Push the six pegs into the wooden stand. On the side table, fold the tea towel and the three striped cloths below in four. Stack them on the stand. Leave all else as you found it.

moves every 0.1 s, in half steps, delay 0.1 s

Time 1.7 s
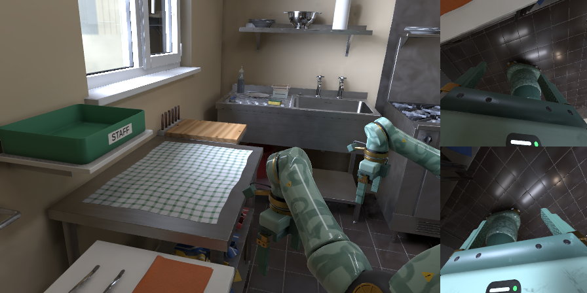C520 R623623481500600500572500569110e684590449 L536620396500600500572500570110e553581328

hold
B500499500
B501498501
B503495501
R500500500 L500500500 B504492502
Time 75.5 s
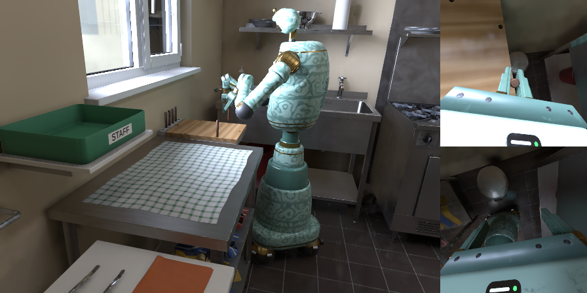C520 R514632799500600500525500597110e574602766 L512611720453582532557500582013e533591635

L501518499
hold
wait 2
L501500501
L501504501
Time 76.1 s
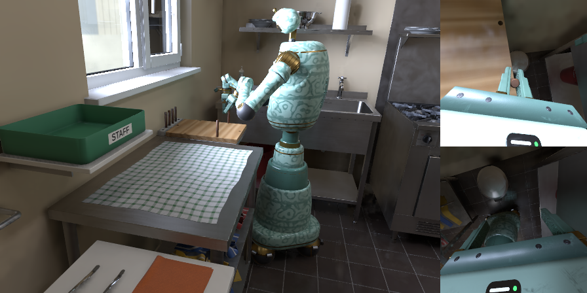C520 R514632799500600500525500597110e574602766 L512614720453582532557500582013e535592633

L500506500
L501508499
L501510499
L500510500
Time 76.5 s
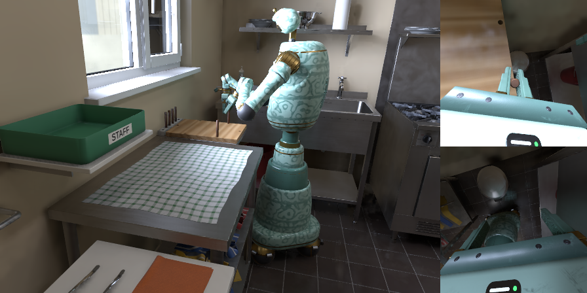C520 R514632799500600500525500597110e574602766 L512615720453582532557500582013e535592633

L500508500
hold
L501502499
hold
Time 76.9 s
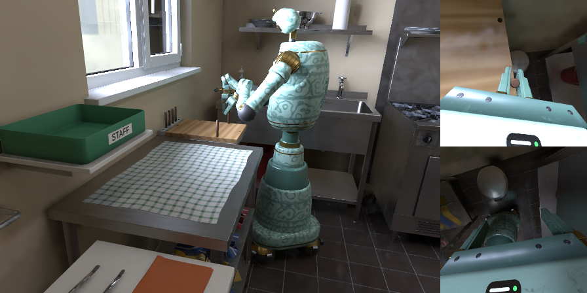C520 R514632799500600500525500597110e574602766 L512617720453582533557500582013e536592633

hold
L500498500
hold
L500502500
L500506500
L501512499
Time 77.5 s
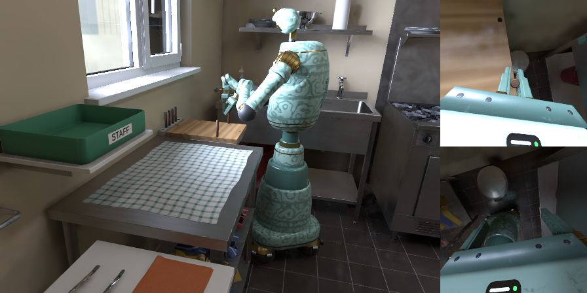C520 R514632799500600500525500597110e574602766 L512617720453582533557500582013e536593633

L501514499
L500514500
L500514500
L501514499
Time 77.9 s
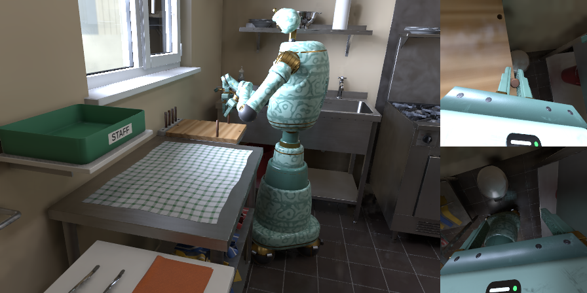C520 R514632799500600500525500597110e574602766 L512620720453582533557500582013e537593632

L500516500
hold
hold
hold
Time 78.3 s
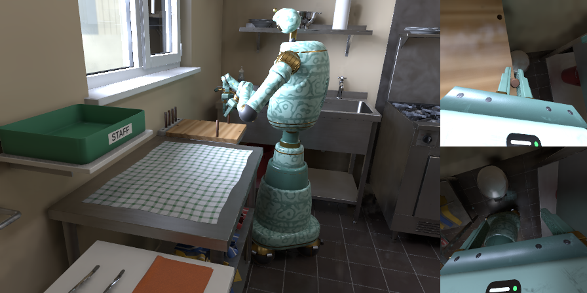C520 R514632799500600500525500597110e574602766 L512620720453582533557500582013e537593632

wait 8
L500510500
L500504500
hold
hold
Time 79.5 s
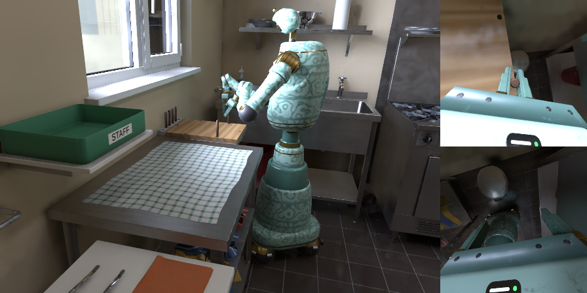C520 R514632800500600500525500597110e574602766 L512620720453582533557500582013e537593632

hold
hold
L501504499500500500515
hold
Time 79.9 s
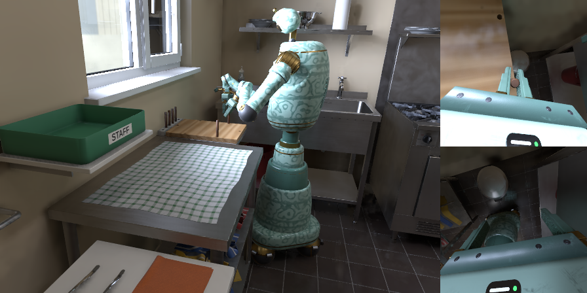C520 R514632800500600500525500597110e574602766 L512620720453582533557500582015e537593632

L500500500
hold
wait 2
L500498497
L498496496
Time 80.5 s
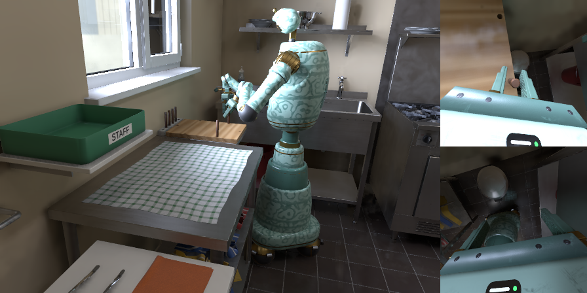C520 R514632799500600500525500597110e574602766 L512620720453582533557500582028e537593632

hold
hold
hold
L499500499500500500497
hold
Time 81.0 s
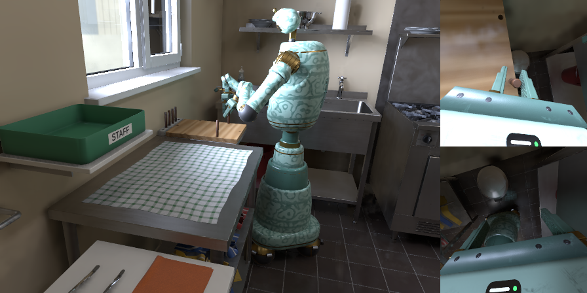C520 R514632799500600500525500597110e574602766 L512620719453582533557500582028e537593631

L501500499500500500497
hold
L501498501500500500497
hold
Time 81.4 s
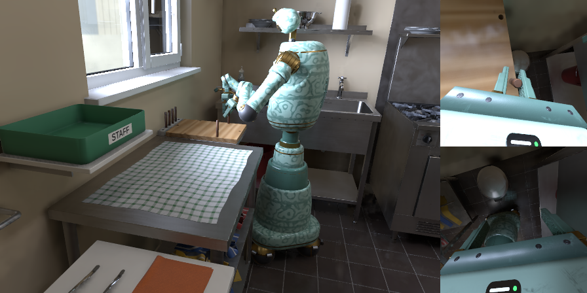C520 R514632799500600500525500597110e574602766 L512620719453582533557500582019e537593631

L500500500500500500497
hold
L501500499500500500497
hold
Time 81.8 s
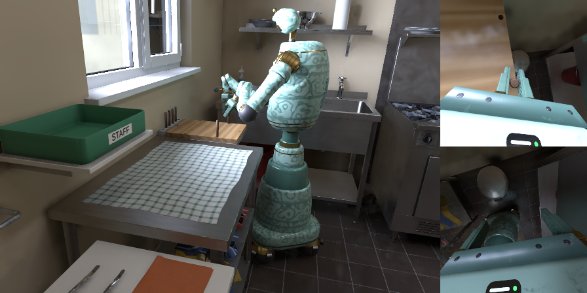C520 R514632799500600500525500597110e574602766 L512620719453582533557500582015e537593631

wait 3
L499498499499500501496
L499500499499500501509
hold
hold
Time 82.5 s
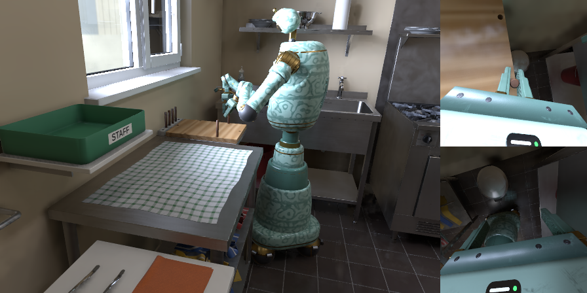C520 R514632800500600500525500597110e574602766 L512620719453582533557499582015e537593631

L501498499500500500509
hold
hold
L500500500
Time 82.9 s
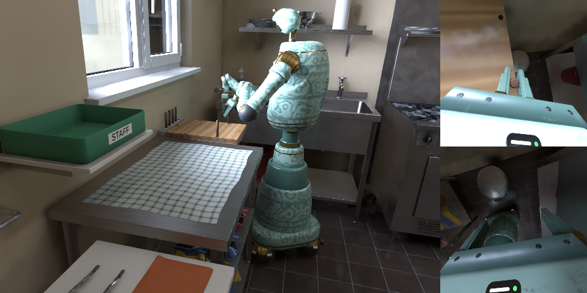C520 R514632800500600500525500597110e574602766 L512620719453582533557499582015e537593631

hold
L500500500500500500517
hold
hold
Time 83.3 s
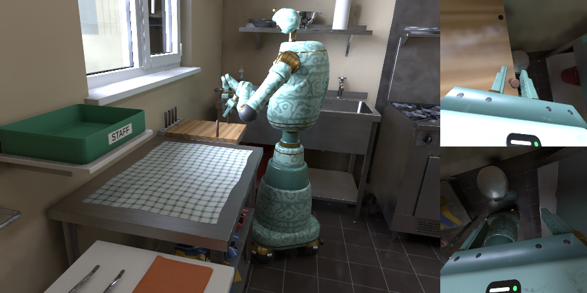C520 R514632799500600500525500597110e574602766 L512620719453582533557499582032e537593631

hold
hold
hold
L501486499
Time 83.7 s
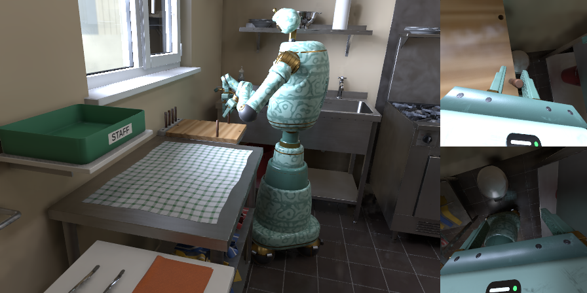C520 R514632799500600500525500597110e574602766 L512620719453582533557499582032e537593631

L501470499
L501454501
L501444501499500501497e475486520
L500448500496500499500
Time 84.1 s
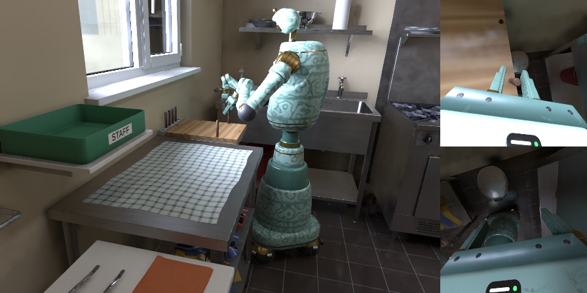C520 R514632799500600500525500597110e574602766 L512614719453582533557499582032e535592632

L501458499496500493494
L504476498491500486500
L506492497485500481495
L506500497484500476500
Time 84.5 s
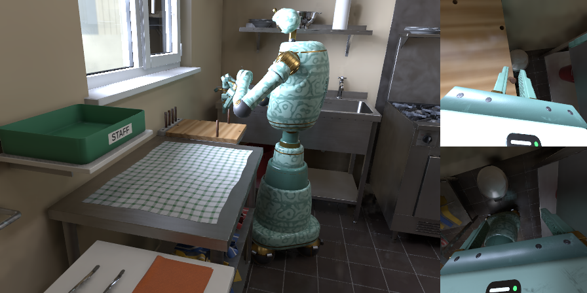C520 R514632799500600500525500597110e574602766 L512605719458586530557500582023e529588637

L506500497484500476494
L507500496484500476500
L507500496484500476496
L507500496484500476500e474468519
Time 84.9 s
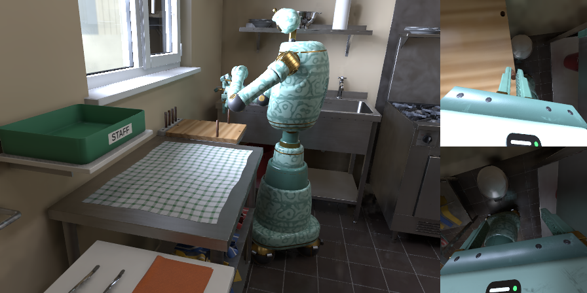C520 R514632799500600500525500597110e574602766 L513606718471594520557500582012e523582641

L508498497485498478500e476470519
L508498497485500481500e479470516
L507498496487500482494
L506500497491500486500
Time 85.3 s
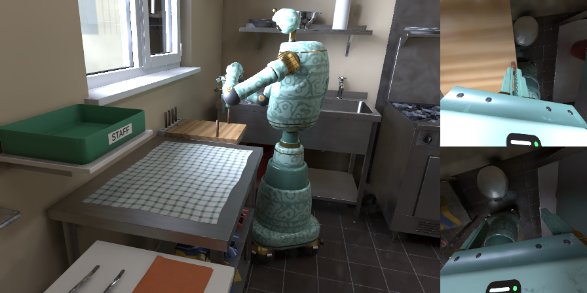C520 R514632799500600500525500597110e574602766 L515606718489599508557500582006e517575645

L504500498493500490500
hold
hold
hold
